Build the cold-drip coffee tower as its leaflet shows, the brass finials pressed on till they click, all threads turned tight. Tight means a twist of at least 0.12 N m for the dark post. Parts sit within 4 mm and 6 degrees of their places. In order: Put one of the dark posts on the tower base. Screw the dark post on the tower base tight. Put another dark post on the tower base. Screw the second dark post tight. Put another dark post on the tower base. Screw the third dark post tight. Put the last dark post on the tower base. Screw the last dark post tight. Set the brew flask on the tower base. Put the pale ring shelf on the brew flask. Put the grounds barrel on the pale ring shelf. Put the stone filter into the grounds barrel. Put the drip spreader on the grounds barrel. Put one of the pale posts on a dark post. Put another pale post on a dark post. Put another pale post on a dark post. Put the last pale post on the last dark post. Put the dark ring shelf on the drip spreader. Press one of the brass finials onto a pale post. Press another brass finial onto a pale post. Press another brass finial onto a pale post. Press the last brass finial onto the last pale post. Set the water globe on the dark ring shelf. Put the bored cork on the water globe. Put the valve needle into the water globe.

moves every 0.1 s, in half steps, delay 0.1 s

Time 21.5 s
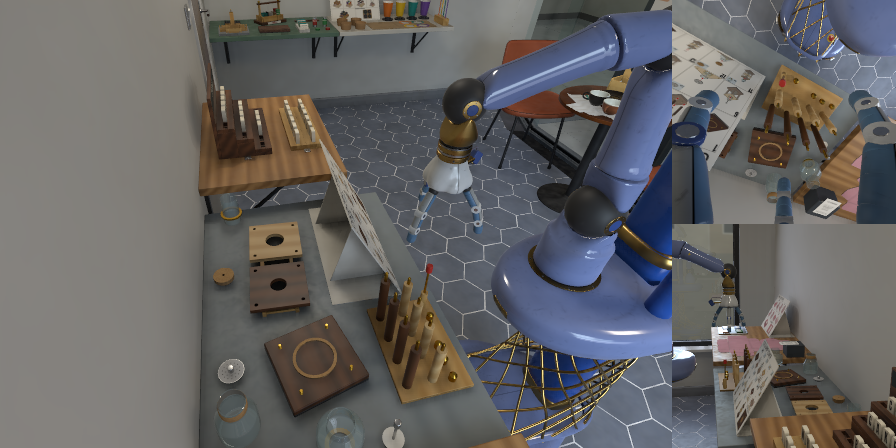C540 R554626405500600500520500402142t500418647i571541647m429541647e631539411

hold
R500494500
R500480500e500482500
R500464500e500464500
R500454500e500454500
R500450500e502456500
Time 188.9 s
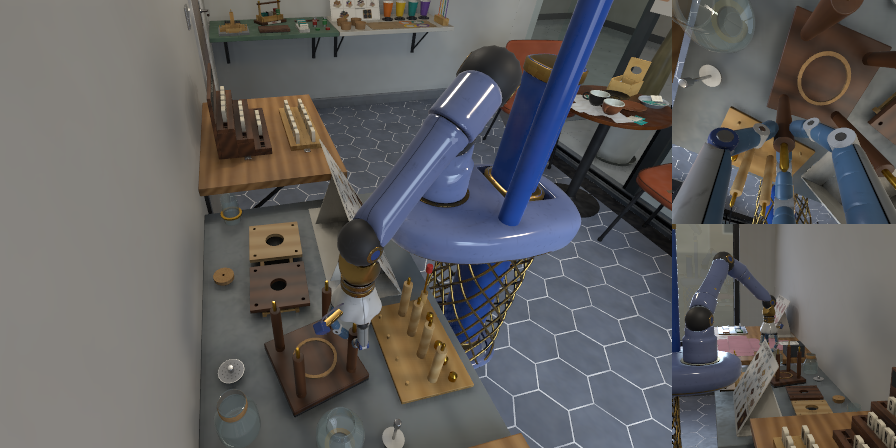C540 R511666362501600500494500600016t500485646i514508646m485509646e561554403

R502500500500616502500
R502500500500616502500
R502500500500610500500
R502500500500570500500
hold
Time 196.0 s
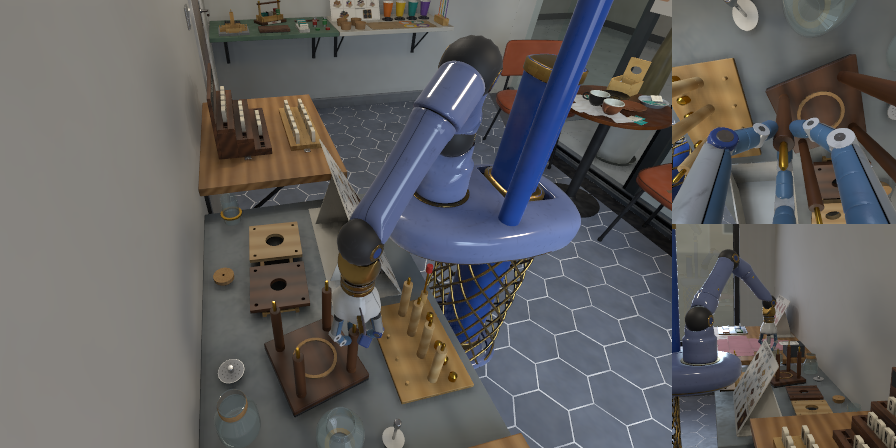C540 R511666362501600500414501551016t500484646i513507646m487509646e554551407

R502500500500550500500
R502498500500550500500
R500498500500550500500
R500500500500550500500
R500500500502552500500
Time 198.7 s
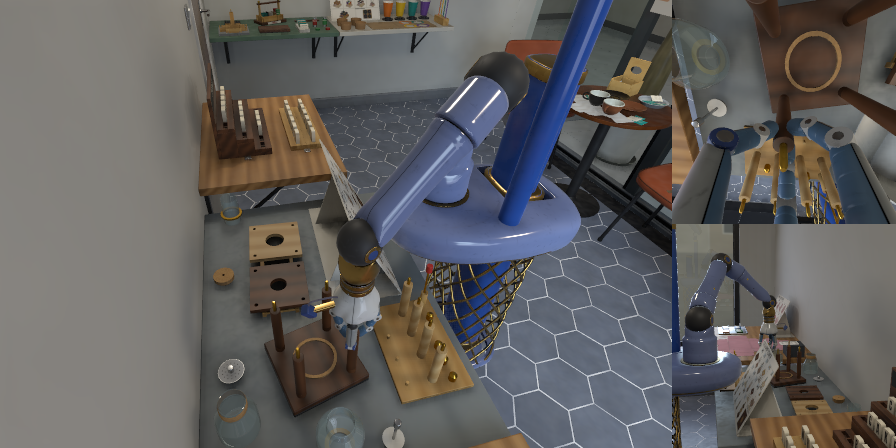C540 R511666362501600500517500599015t500484646i514504646m488512646e562555402

Rt500499500i501500500m499500500
R500494500t500499500i501501500m499500500
R500476500500502500500t500498500i501502500m498500500
R500456500500504500500t500498499i501502499m498500499
R500444502t500494500i505505500m495501500
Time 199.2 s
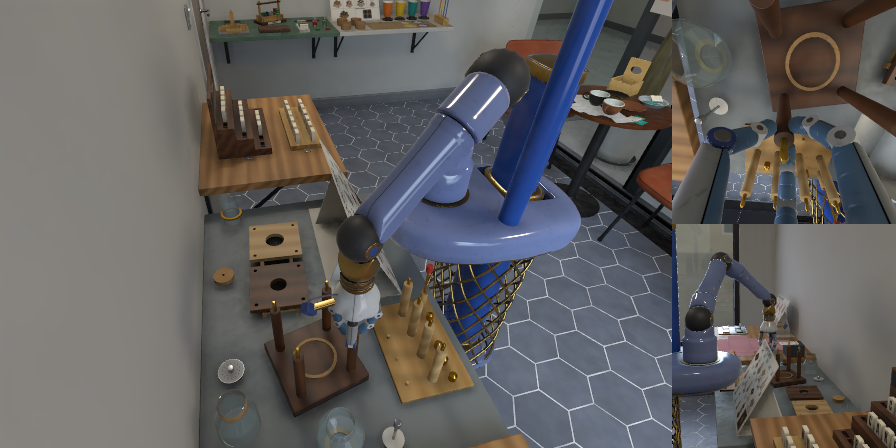C540 R511661362501600500518500598021t500481646i517505646m486513646e563553404

R500440500t500495500i504506500m494500500
R491438493500500500500
R481442483498498502500t500498500i502504500m496499500
R453462458494498504500t500493500i506505500m493502500
R425486432491496509500t500487500i511507500m489505500
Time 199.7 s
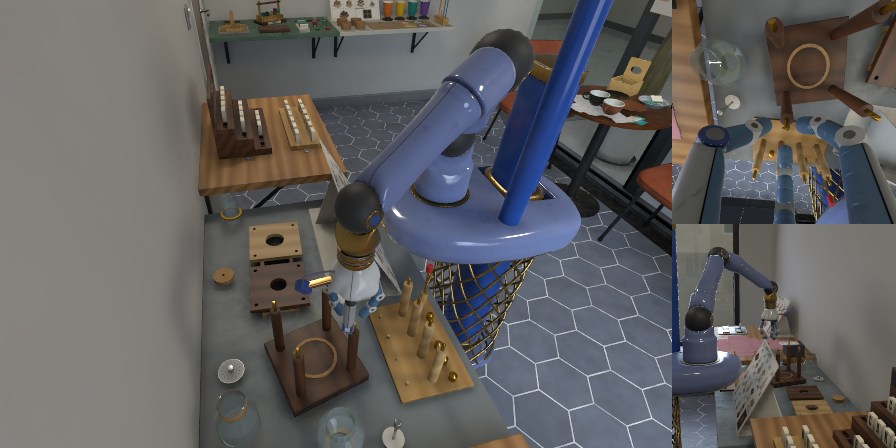C540 R506647358499600497517503598034t500475646i522512646m479513646e563550407

R410508421489494511500t500484500i514508500m486507500
R408522421487494513500m489506500
R406536429485494513500
R403548439485494515500
R394554458485494513500
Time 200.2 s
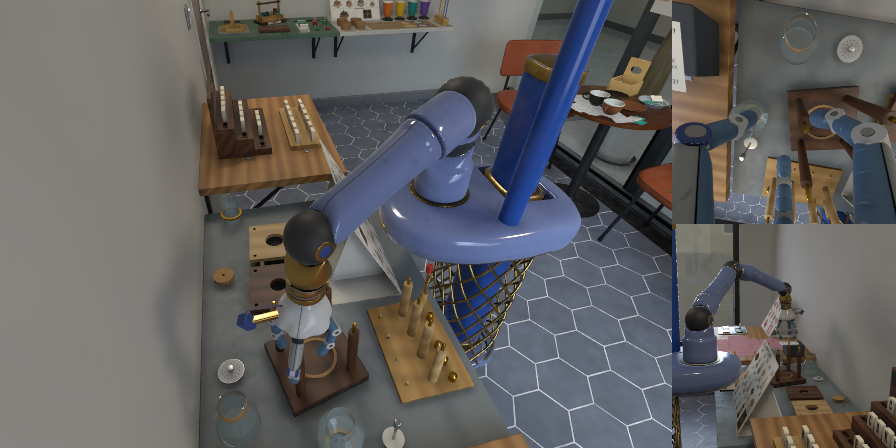C540 R481653339489599488511514598065t500459646i535520646m465520647e547568397

R390552474485494513500
R389554487487494511500
R399556490489496511500
R431558495
R468552498494498504500
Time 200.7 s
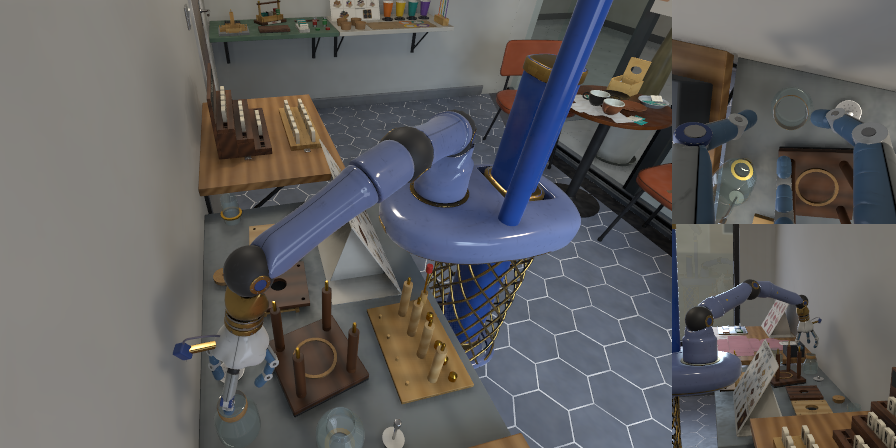C540 R455667334482596479506522597066t500459646i536520646m465520647e528588398

R490532499
R498512500
hold
R500500500
R500502500
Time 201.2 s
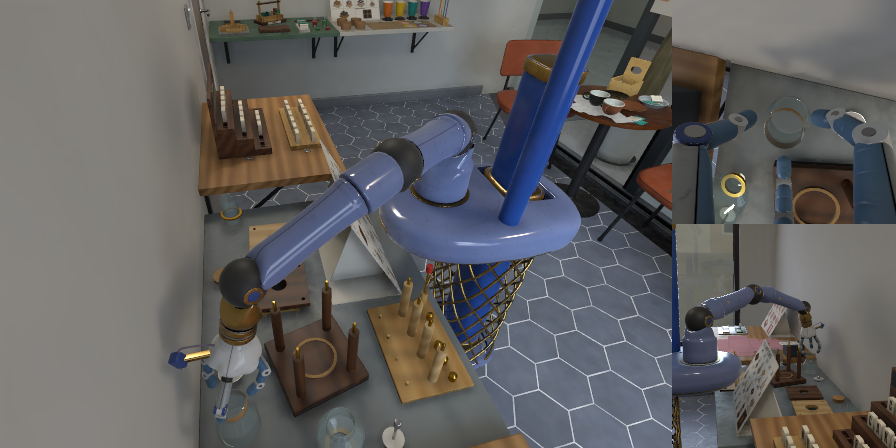C540 R454672334481595477505524597066t500459646i536520646m465520647e527590398

R500518498500502500500
R502534498
R502542498
R500536500498500502500
R500522500
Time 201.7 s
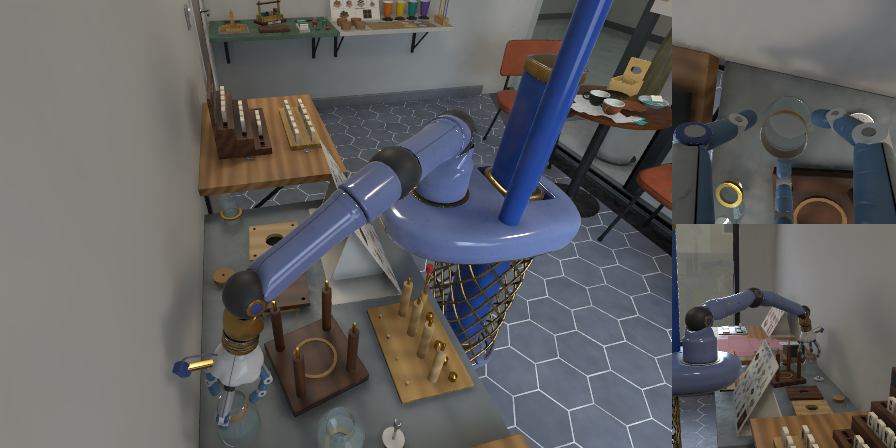C540 R454679334480595477506524597066t500459646i536520646m465520647e526594397

hold
hold
Rt500502500i498499500m502499500
Rt500504500i496498500m504498500
hold
Rt500504500i496498500m504497500
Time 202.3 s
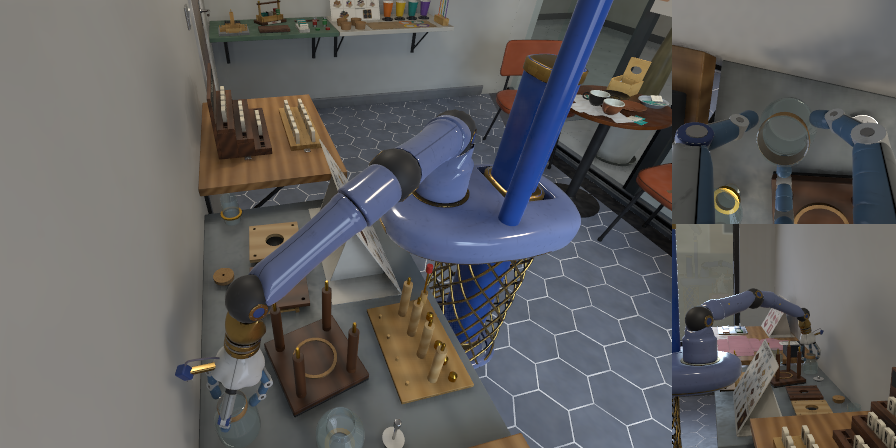C540 R454680334480595477506525597060t500462646i533519646m467519647e526595397

Rt500504500i496498500m504497500
Rt500504500m504497500
Rt500504500i496498500m500501500
Rt500504501
Rt500499501i496498501
Rt500503499i496497499m506496498
Rt500510496i488492495m515491495
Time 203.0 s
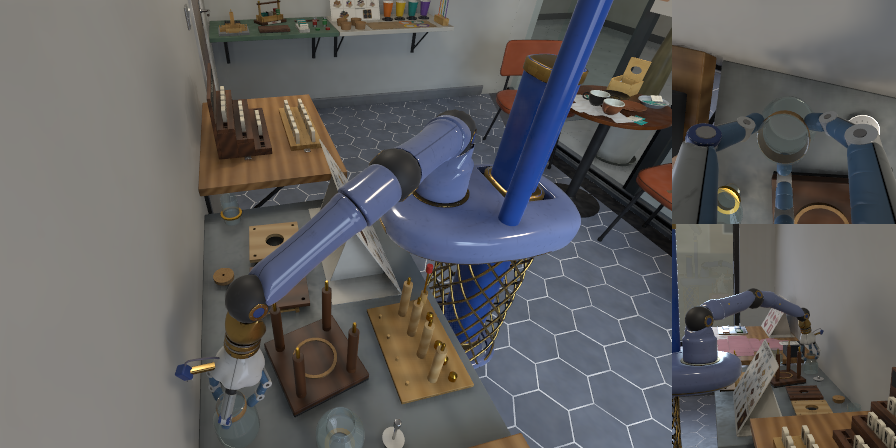C540 R454680334480595477506525597052t500466647i528516647m469518647e526595397

Rt500518493i480488491m523486491
Rt500518493i479488490m522487491
hold
hold
R500476500i480488491
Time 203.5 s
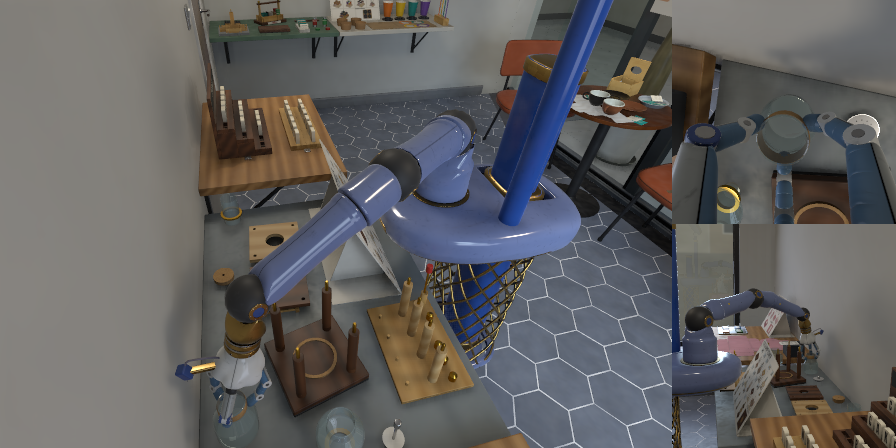C540 R454680334480595477506524597048t500469646i527515646m472517646e526595397

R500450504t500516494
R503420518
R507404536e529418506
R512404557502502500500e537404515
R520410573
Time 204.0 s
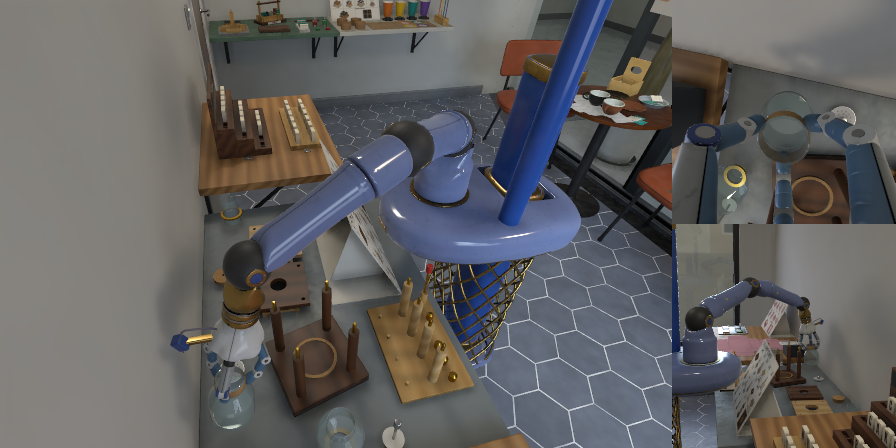C540 R456661341479595477506525597046t500469646i527516646m472514646e532576399

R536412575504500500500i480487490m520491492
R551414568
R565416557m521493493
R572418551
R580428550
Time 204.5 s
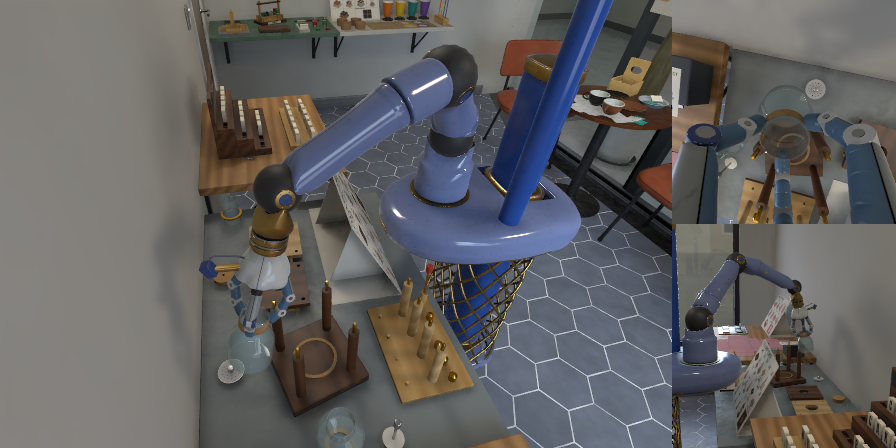C540 R470639357479595478505524597046t500470645i528515646m473514646e548550411

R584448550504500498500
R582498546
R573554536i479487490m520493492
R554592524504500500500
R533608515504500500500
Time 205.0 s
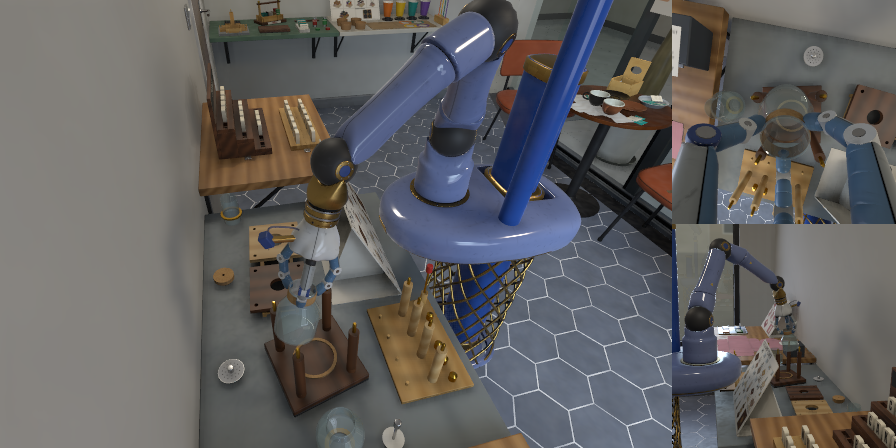C540 R489643368479596479505522597046t500470645i528515646m474515646e560540418

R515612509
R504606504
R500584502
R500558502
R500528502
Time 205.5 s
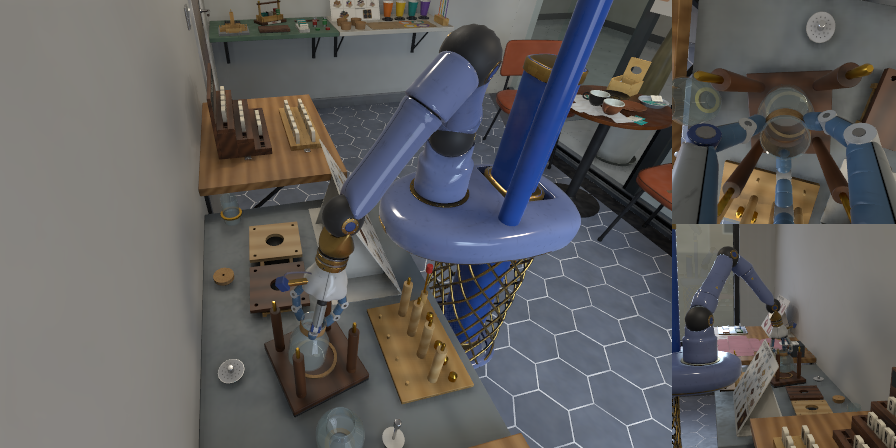C540 R491668369480596481506521598046t500470645i529515646m474515646e552549410

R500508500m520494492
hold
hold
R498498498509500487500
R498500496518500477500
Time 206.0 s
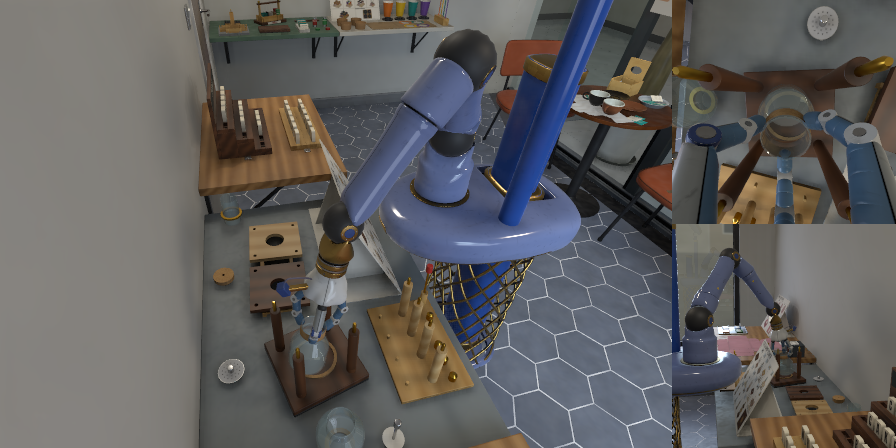C540 R491669369483597483506519598046t500470645i529514646m475516646e551550409

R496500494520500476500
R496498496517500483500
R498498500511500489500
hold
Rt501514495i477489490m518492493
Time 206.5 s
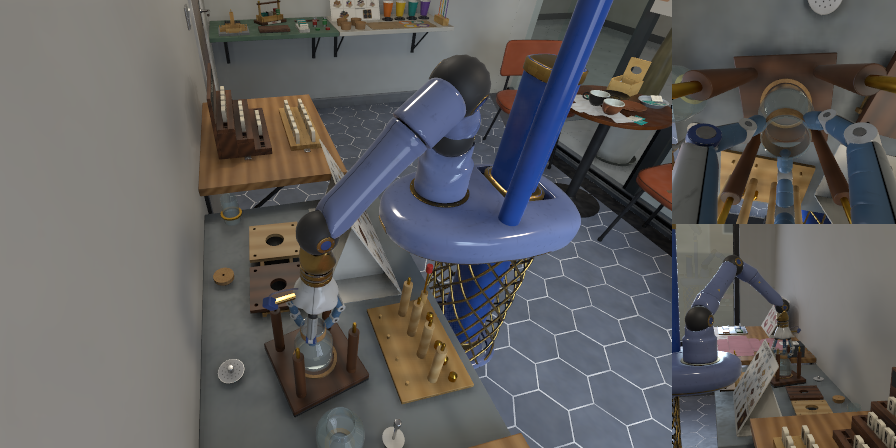C540 R491670368497600495508505600046t500470645i529514646m475516646e549557404

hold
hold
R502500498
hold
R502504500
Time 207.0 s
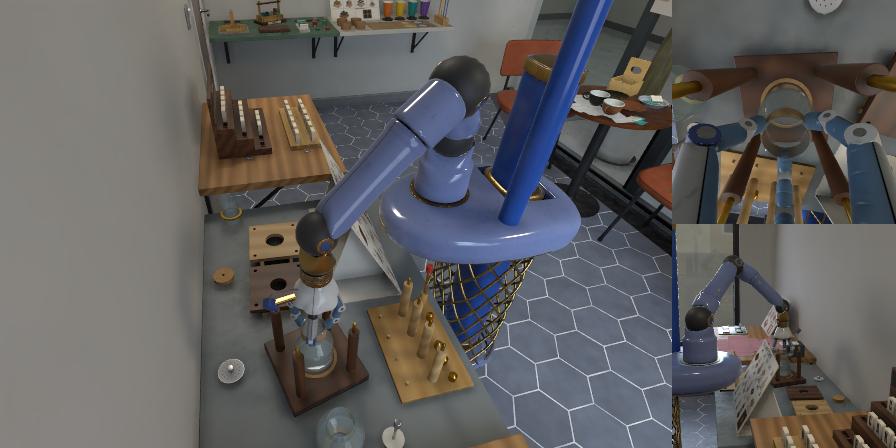C540 R491670368497600495508505600046t500471645i529515646m475516646e549557403

R500508500
R500510500t501513496i477488490m518493493
R500510500
R500510502
R500510502
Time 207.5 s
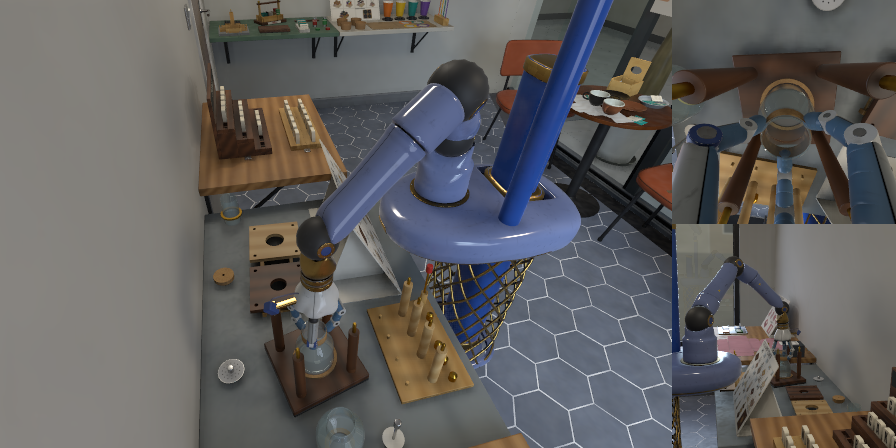C540 R492672368497600495508505600046t500471646i529515646m474516646e548559403

R500498500
hold
hold
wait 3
Rt501511496i480491492m515494495
R500500502500498502500t500505498i491496497m506497498
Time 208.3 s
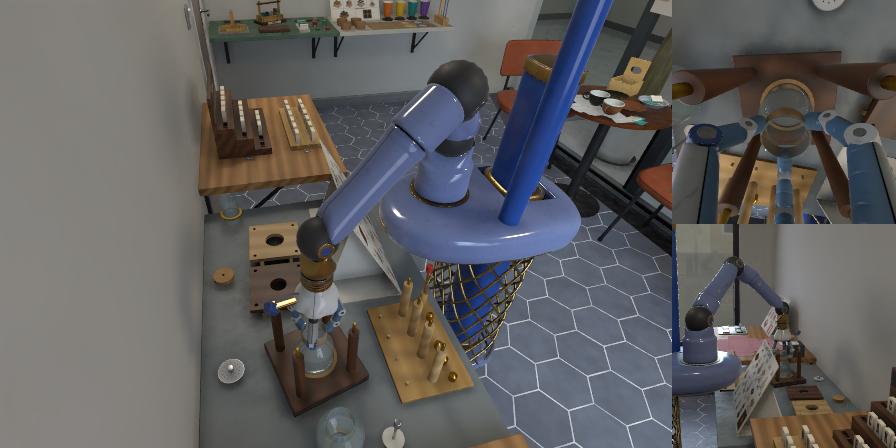C540 R492672368497600495508505600046t500471646i529515646m474516646e548558403

Rt500499500i501500500m500501500
R500498500i501500500m499501500
R500496500t500498500i501500500m499501500
R500490500t500498500i501501500m499501500
R500476500t500495500i503502500m496502500
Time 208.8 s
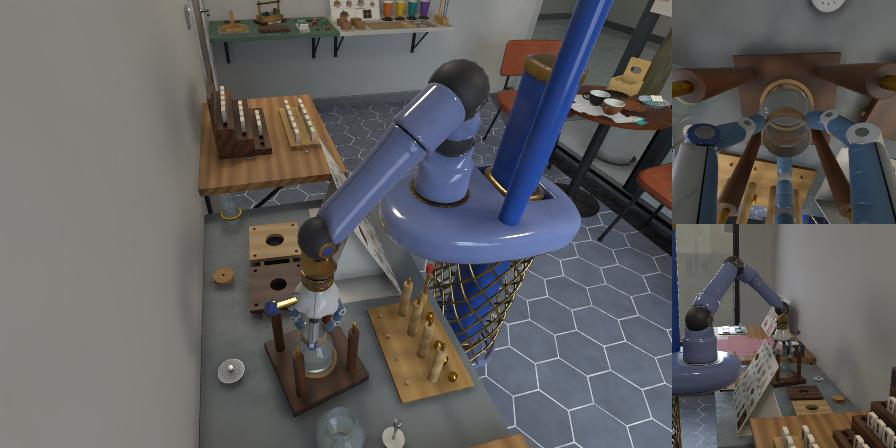C540 R492672368496600495507505600050t500468646i531516646m472517646e549558403

R500460500500502500500t500494500i504503500m495503500
R498440504i503502500
R493422513500498500500i501501500m497501500
R475422538500492498500t500493500i505504500m493503500
R455438564502486498500t500491501i507505500m492504500
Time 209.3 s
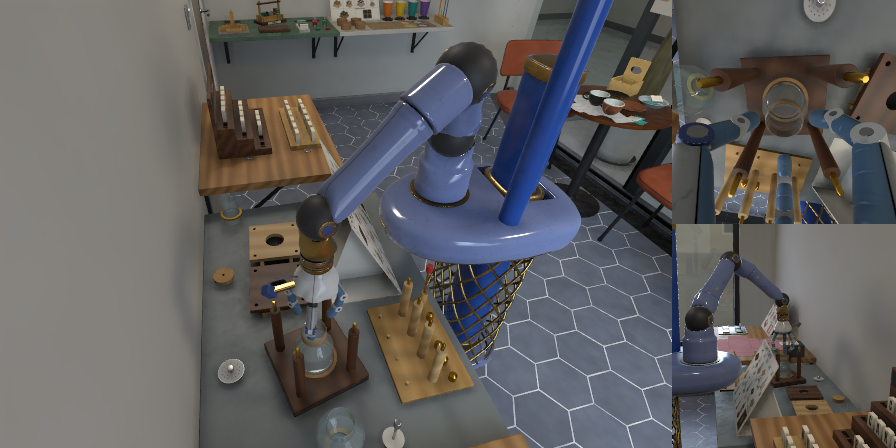C540 R490657370496600494506506600061t500462646i534519646m467519646e551549410

R438472583502482500500i506504500
R433502591502478500500
R431520596504478500500
R433526595504478500500t500499500
R439532599502476500500
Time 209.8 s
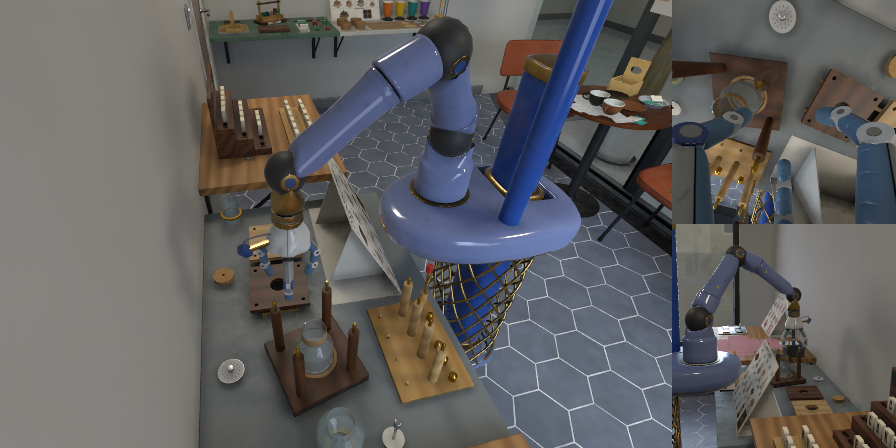C540 R474654393497600495488504599077t500453647i540523646m460523646e538547419

R446538602502474500500
R456546602502474502500
R466550601504472502500
R474554604504470500500
R476554604502470500500
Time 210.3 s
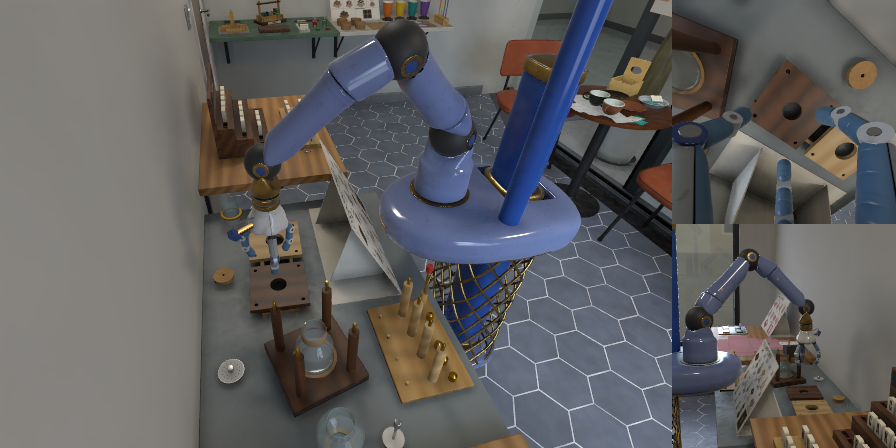C540 R462666420498600497464502593078t500453647i540523646m460523646e523551429

R474550604502472500500
R470546607502474500500
R466540607502474500500e448530548
R462536607504474500500e450532550
R460532605504476500500e452534556
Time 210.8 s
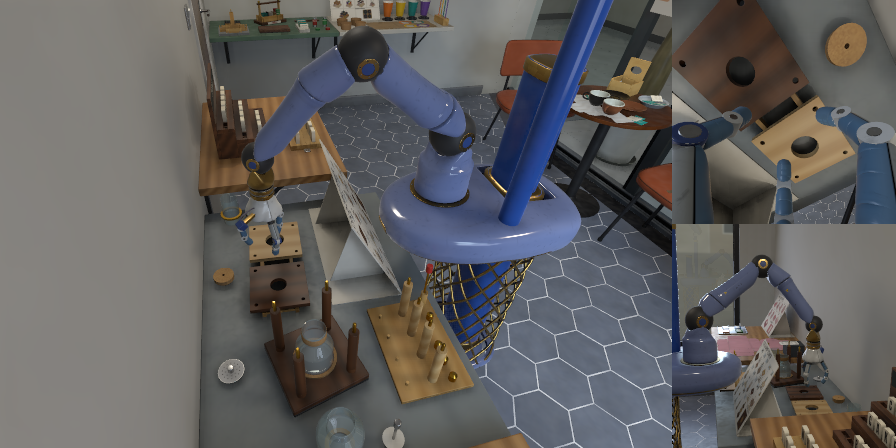C540 R454679448500600498441501581078t500453647i540523646m460523646e508558443

R458532606502478500500
R460536601502480500500
R465540589502482500500
R478544558502488500500
R490544527500494502500
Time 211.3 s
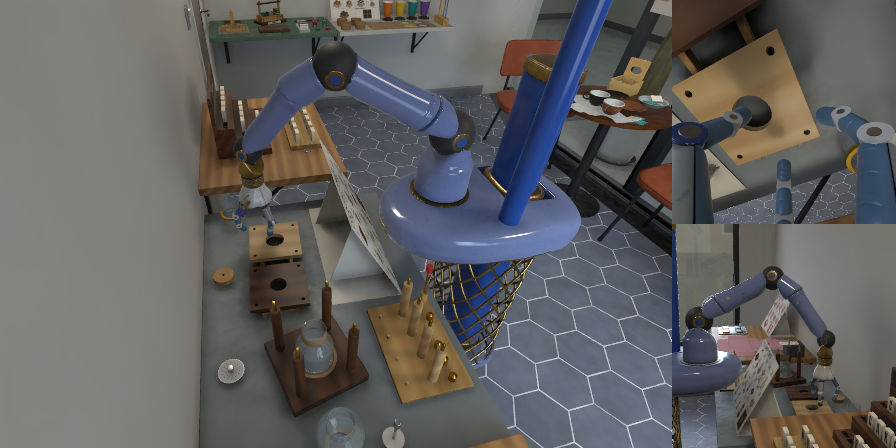C540 R444689474501600500427501569078t500453647i540523646m460523646e497569457

R498528506500498502500
R500510502
hold
hold
R502508498
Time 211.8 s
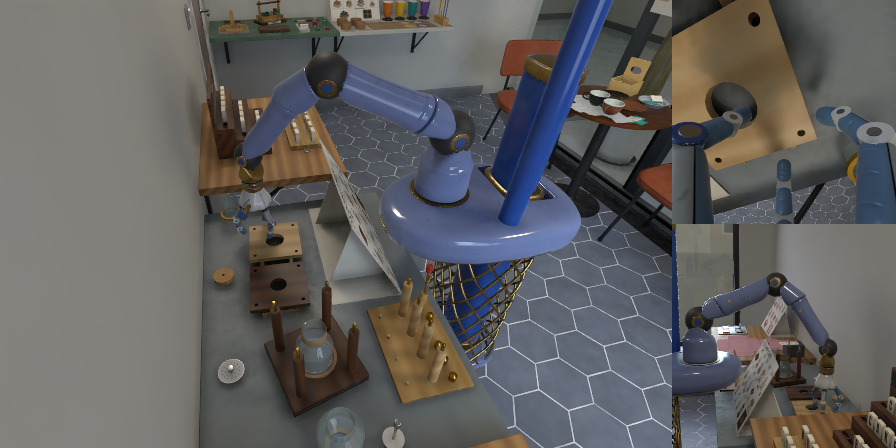C540 R444694476500600500426500567078t500453647i540523646m460523646e496572458

R504520496
R502524496
R500518498500500502500t500503500i498499500m502499500
R500510500t500505500i496498500m504497500
Rt500505500
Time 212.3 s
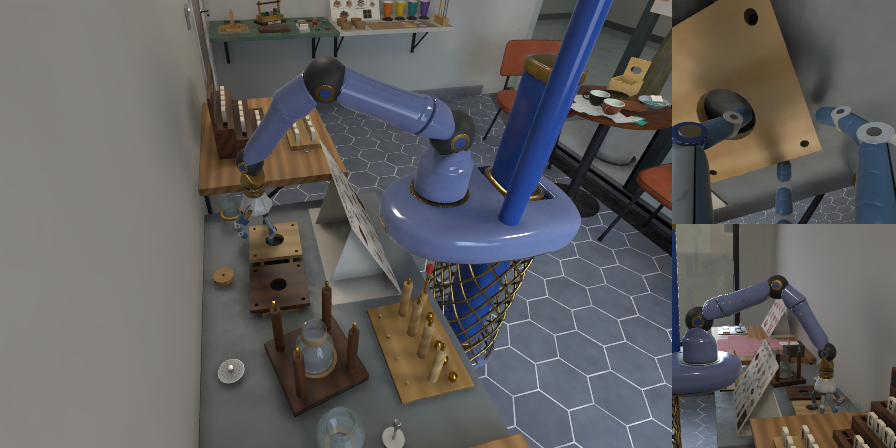C540 R444698475500600500426500567074t500455647i539522646m461523646e495575458

Rt500505500i496498500m504498500
Rt500505500i496498500m504498500
Rt500505500i496498500m504498500
Rt500502500i500500501m500500501
Rt500507498i491495498m509495498
Rt500515495i481489494m519489494
Rt500521493i474485490m527484490
R500496500m525485491
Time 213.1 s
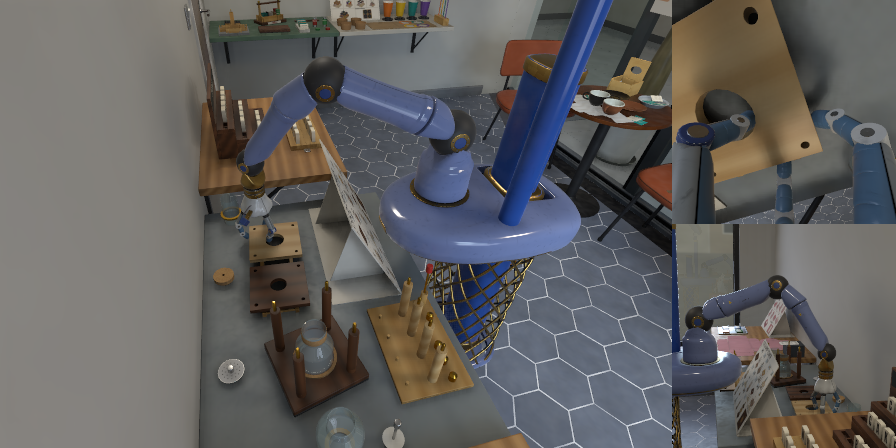C540 R444698475500600500426500567063t500462646i534520646m466520646e495575459

R502474498
R503450490500498500500
R511440457500494500500i476485491
R520438424500492498500
R525438404500490498500
